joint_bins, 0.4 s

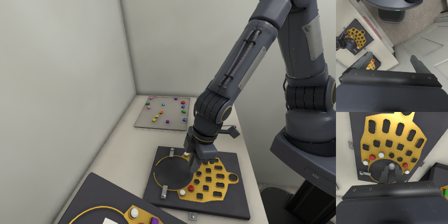R joints -1 26 -19 108 -26 33 31, 460 -341 72, 17 -10 -98, 47 89 -1, 16. L joints -42 24 5 55 -17 115 42, 376 31 467, 0 0 -100, 0 100 0, 110. Torso joints 505. Base. Camera 722 -117 518, -50 -65 -57, -77 64 -5

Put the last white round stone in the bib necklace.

118 137 128 126 126 126 140 1 128 128 128 128 128 128 128 255 128 128 128 128
